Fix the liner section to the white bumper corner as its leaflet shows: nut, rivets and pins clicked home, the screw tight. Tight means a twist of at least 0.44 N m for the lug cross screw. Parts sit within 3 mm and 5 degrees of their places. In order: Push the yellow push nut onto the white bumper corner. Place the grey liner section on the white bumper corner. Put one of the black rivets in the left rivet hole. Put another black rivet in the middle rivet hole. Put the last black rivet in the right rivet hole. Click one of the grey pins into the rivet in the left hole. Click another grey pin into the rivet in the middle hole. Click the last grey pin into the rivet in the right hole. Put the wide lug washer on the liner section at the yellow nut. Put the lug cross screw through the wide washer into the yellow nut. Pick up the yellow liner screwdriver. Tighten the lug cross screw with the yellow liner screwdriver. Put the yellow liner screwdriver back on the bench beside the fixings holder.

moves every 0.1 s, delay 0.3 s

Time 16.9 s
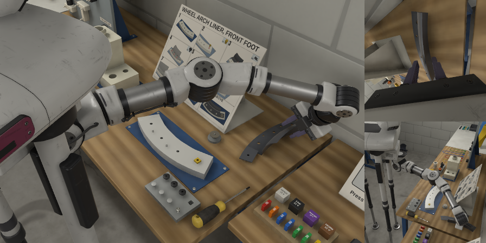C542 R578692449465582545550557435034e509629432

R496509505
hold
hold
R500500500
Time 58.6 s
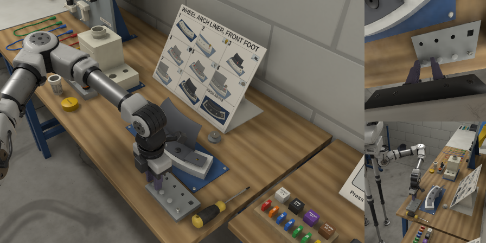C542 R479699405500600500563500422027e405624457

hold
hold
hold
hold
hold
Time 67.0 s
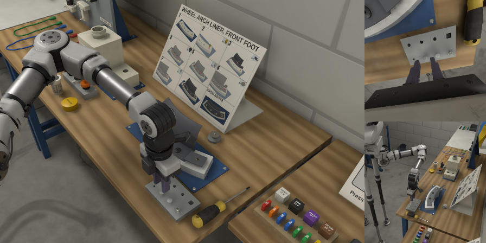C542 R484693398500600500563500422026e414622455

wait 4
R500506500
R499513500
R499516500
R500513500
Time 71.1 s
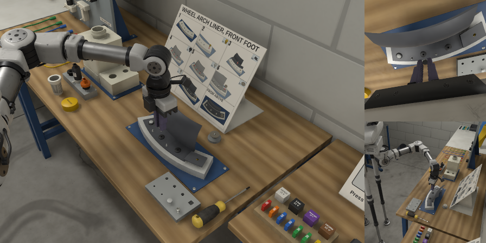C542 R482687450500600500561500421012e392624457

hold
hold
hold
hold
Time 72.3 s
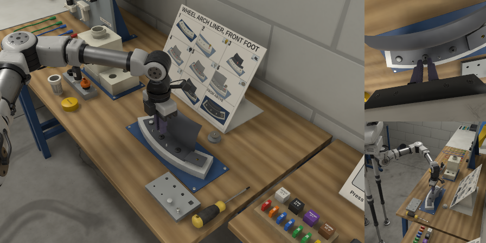C542 R482692450500600500560500420012e392625458

hold
R500500500
hold
R500503500
R500506500
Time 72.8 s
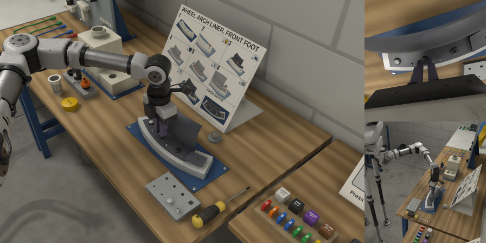C542 R482693450500600500560500420012e392626458

R500509500
R500510500
R500509500
R500510500
R500509500
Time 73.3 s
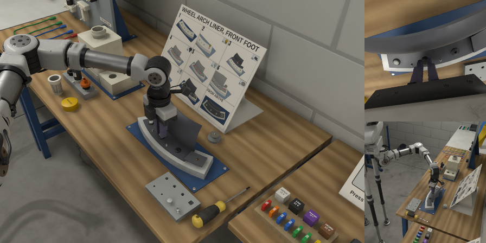C542 R482695450500600500560500420012e392627458

hold
hold
R500503500499500501515
R500501499499500501514
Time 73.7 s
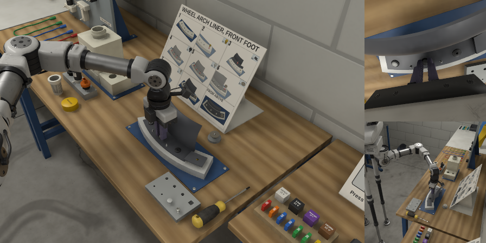C542 R482697450500600501560500420012e392628458

R500500499500500500500
hold
hold
hold
hold
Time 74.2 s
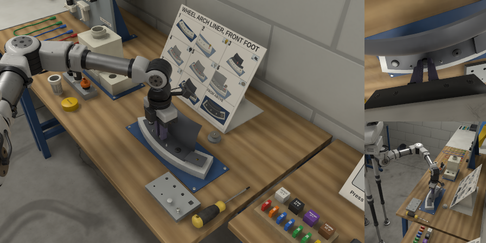C542 R482697450500600500560500420025e392628458

hold
R501489499
R501478494
R503478478
R505486460500499500500
R507493449
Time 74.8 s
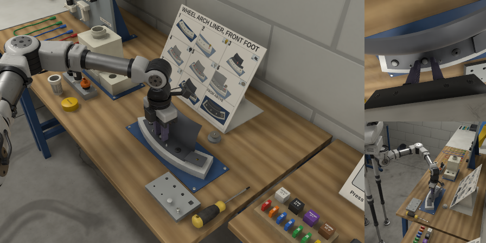C542 R483694450500600500560500420026e392625458

R508498446500499500500
R508500445
R508500445499499500500
R507500446
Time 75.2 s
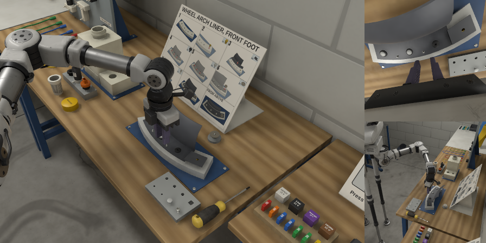C542 R484688433500600500561500421026e398622457

R507500446500499500500
R507502447
R507505452
R505511467
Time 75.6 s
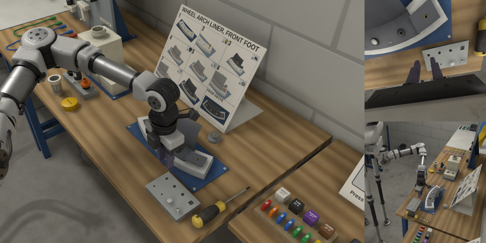C542 R487688409500600500562500421026e411620455

R502514482
R500510493
hold
hold
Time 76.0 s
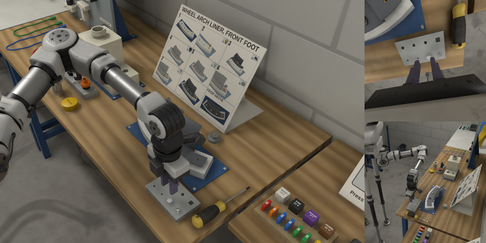C542 R490691392500600501562500422026e423621452

hold
hold
hold
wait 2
R500507500500499500500
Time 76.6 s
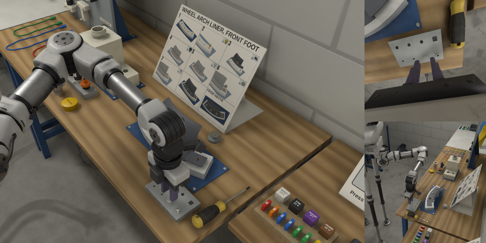C542 R490693391500600500562500422026e423622452

R500514500
R500516500
R500513500e500511502
R500508500
hold
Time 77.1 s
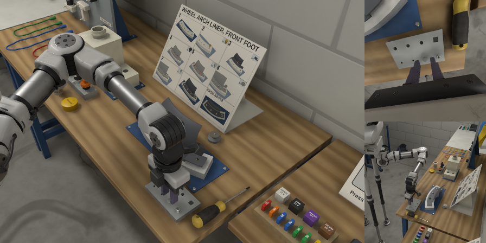C542 R490697391500600500563500422026e424624452

hold
hold
R500500500500500500474
hold
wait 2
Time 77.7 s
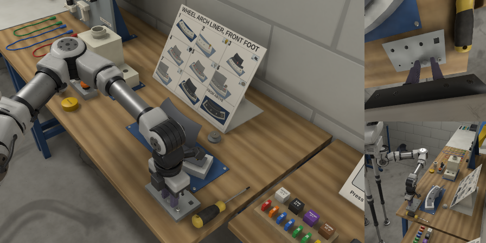C542 R490699391500600500563500422026e424626452

hold
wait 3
R500498500
R500495500
R500492500
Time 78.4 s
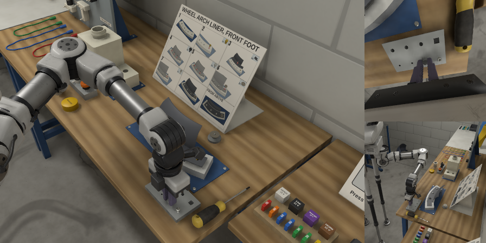C542 R490699391500600500563500422012e424626452

R500489500
R500483502
R501478507
R502478522500499500500
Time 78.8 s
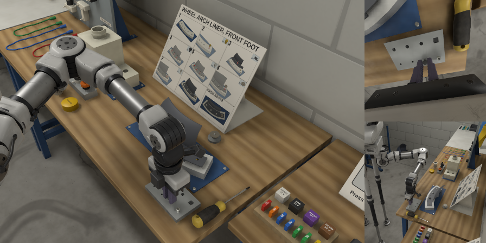C542 R490696391500600500563500422012e424625452

R504481538500498500500
R506485548500498501500
R506489551500497501500
R506494552500497500500
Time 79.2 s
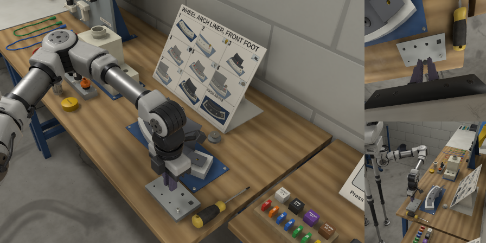C542 R491687400500600500564500423012e418621454

R506497552500497499500
R506501551501497500500
R505504546501498500500
R503511531
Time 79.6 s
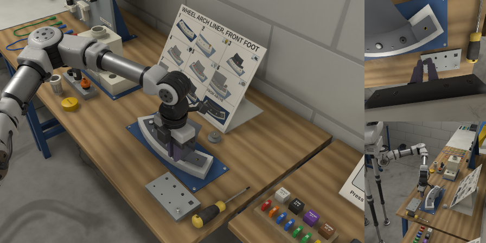C542 R494684422500600499567499426012e409621456

R502515515500499500500
R501511504
hold
hold
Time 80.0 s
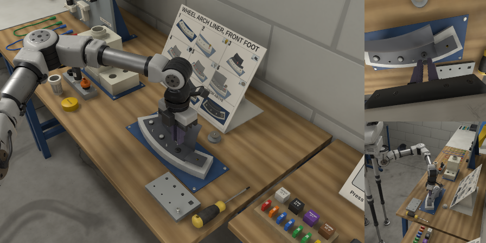C542 R495688436500600499569500427012e407623456

hold
hold
R500500500
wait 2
R500505500
R499510499
R500511499
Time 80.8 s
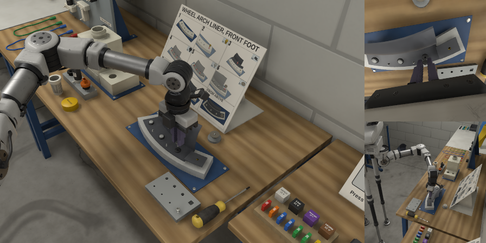C542 R495689436500600500569500428012e407624456

R500508500
R500505500
hold
hold
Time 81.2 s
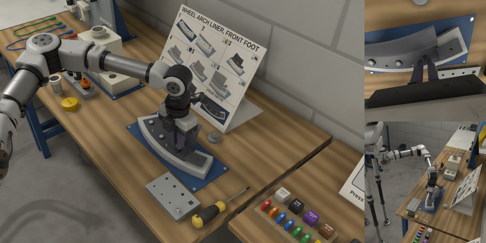C542 R495693436500600500569500428012e407626457

hold
R500503500
R500506500
R500509500
R500510500
R500509500
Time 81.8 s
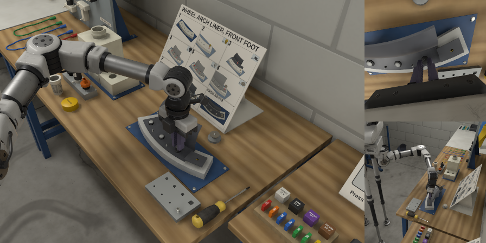C542 R495694436500600500569500428012e407626457

R500510500
R500509500500500500500
R500507500
hold
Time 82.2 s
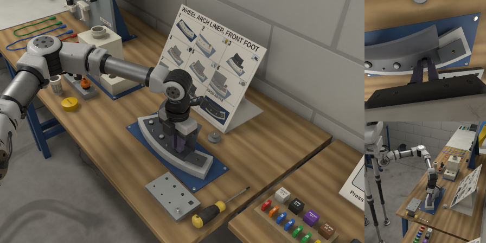C542 R495696436500600500569500428012e407628457

hold
R500503500500500500532
R500501500
R500500500
hold
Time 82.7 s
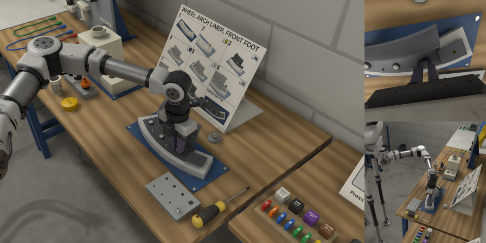C542 R495697436500600500569500428012e407628457

hold
hold
hold
hold
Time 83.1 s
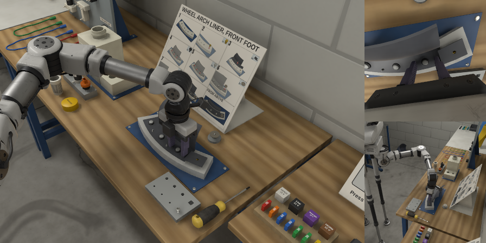C542 R495697436500600500569500428044e407627457

R500490500
R502478501
R507467505500501500500
R513462510
R521460515500502500500
R526464518500503500500
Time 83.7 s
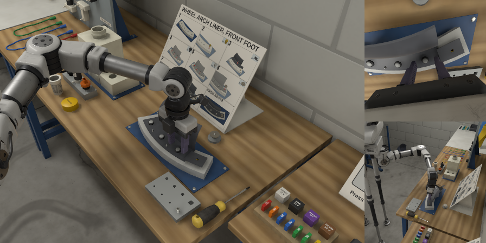C542 R496690436500600500569500427044e408623456

R532477523
R537492527500502500500
R537510527500503500500
R533524524
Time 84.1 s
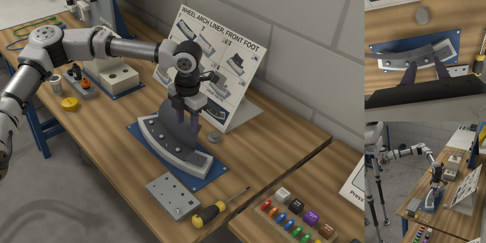C542 R505675443500600500566500425044e416618453

R526534520501502500500
R520538515501502499500
R512533509
R505524504
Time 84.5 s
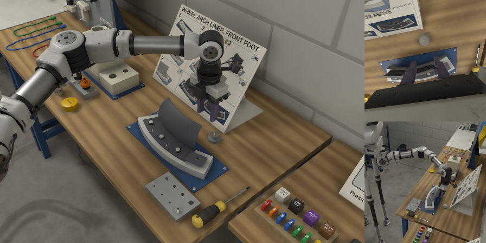C542 R520680453499600499564500423044e430624449

R501513501
hold
hold
hold
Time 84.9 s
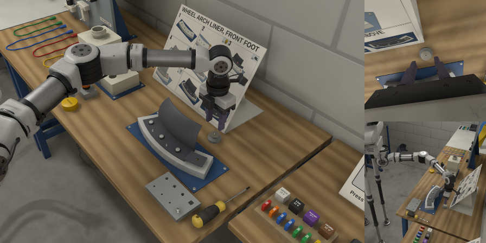C542 R524692456500600500563500422044e434629449

hold
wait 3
R501509499500500500496
R501517498
R501520498
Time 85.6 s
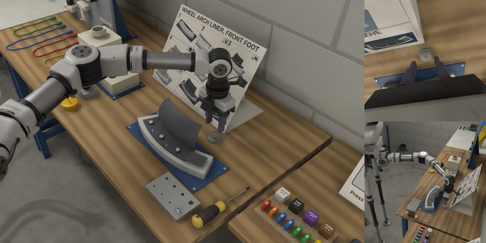C542 R524693456500600500563500422044e433629449

R500517499
R500510500
R500503500
hold
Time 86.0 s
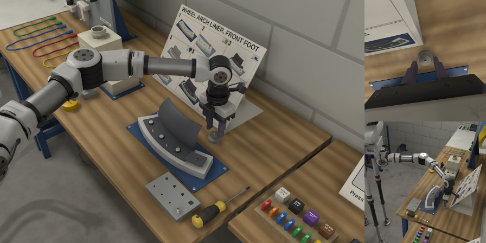C542 R524700456500600500563500422040e434633449

hold
R500500500500500500460
hold
hold
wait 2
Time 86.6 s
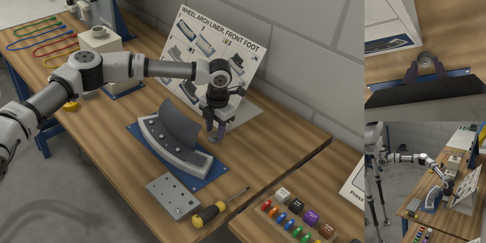C542 R524701456500600500563500422037e434633449

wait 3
R499488499
R498475497
R496463492500498500500
R493457485500496500500
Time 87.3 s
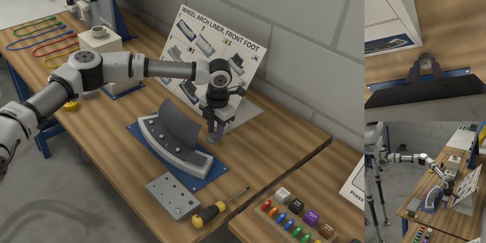C542 R524700455500600500563500422029e434633449

R490455478500494500500
R486460471500494501500
R482475462499493501500
R479492455499493501500
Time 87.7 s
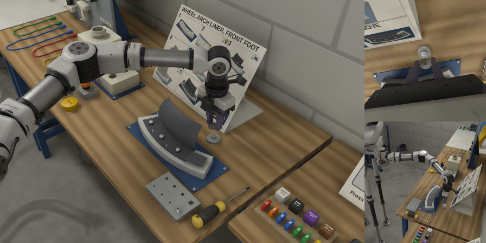C542 R522684451501600500566500425029e430623449

R480511457499494500500
R483524463500495500500
R488527474
R493522484499498501500
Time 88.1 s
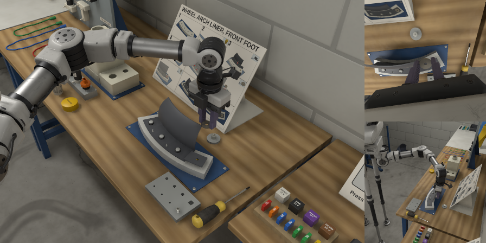C542 R514676435500600500573500432029e424618451

R497512493
hold
hold
hold
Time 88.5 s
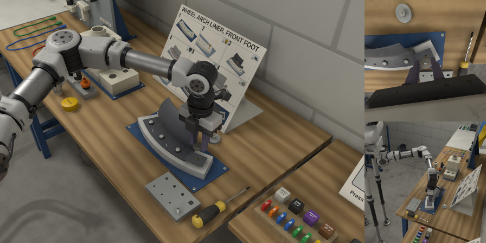C542 R510685425500600500576500435029e423622452

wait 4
R499511500
R499521499
R500523499
R501518500
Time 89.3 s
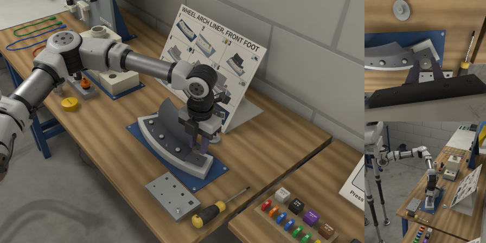C542 R510686425500600500576500435029e423622452

R500512500
R500508500
R500505500
hold
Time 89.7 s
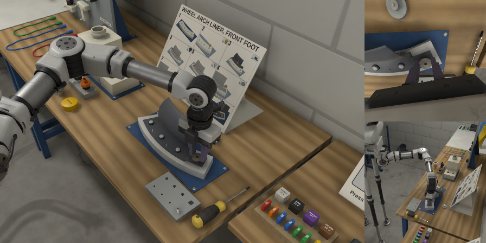C542 R510695425499600500576500435029e424626452

hold
R500501500500500500514
R500500500500500500508
hold
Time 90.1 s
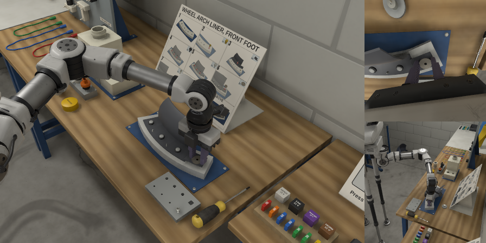C542 R510696425500600500576500435029e424627453

hold
hold
hold
hold
hold
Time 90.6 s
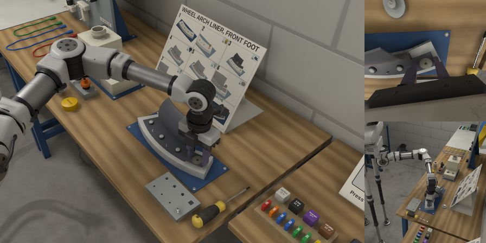C542 R510696425500600500576500435037e424627453

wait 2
R499490500
R498480496500501500500
R494478482500503500500
R489484466500504500500
R485492456500505500500
